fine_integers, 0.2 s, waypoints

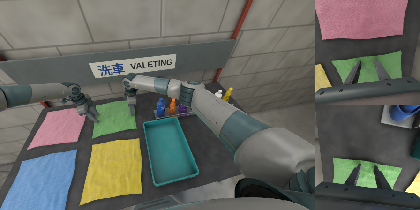R 695 51 21, -1 13 -99, -100 -5 0, 48. L 684 282 23, 1 -14 -99, 100 4 0, 49. Base. Head -12 48. Camera 135 -14 685, 65 -14 -75, -21 -98 0
69464,5115,2145,-22032,21006,1489,4818,68409,28234,2296,21006,21864,-1475,4907,0,0,0,-2088,8368

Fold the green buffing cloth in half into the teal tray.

69474,5132,1868,-22032,21007,1489,4818,68443,28136,1999,21005,21866,-1476,4907,46,-62,-2,-2089,8360
